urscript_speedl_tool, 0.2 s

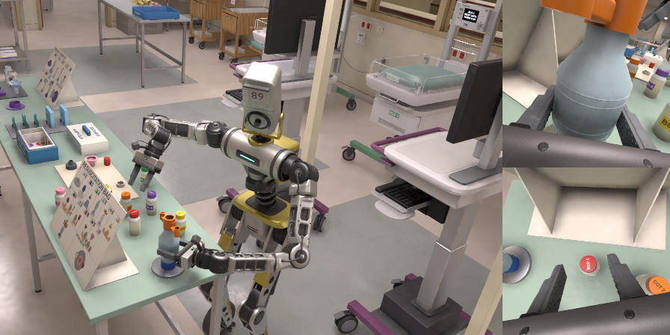R -337 953 1593, -34 81 -47, -81 0 59, 55. L -190 1065 1385, -89 9 45, 45 0 89, 70. Base. Camera 1159, 5 46 88, 100 -10 0

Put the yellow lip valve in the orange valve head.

speedl(in_tool([-0.109, 0.223, 0.003, -0.29, 0.01, 0.42]), a=5) # right
rq_move(128) # right
speedl(in_tool([0.000, 0.000, 0.000, 0.00, 0.00, 0.00]), a=5) # left
rq_move(115) # left
set_base([0.000, 0.000, 0.00])
